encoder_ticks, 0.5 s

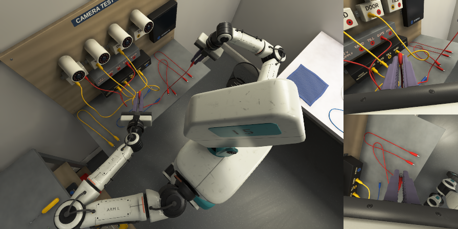R joints 68 72 -44 120 88 -96 -62, 438 -314 206, 32 12 -94, -90 -27 -34, 10. L joints 100 57 -110 139 13 -38 -98, 472 40 216, 68 -64 -36, -69 -73 -1, 10. Torso joints 343. Base. Camera 107 223 1038, 22 -27 -94, -69 -72 4
2822,2868,1548,3418,3054,950,1344,10,3181,2698,796,3628,2200,1619,928,10,343,0,0,2048

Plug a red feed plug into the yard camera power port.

2842,2775,1597,3391,3108,1035,1115,0,3090,2331,903,3498,2225,1010,1128,0,343,0,0,2048
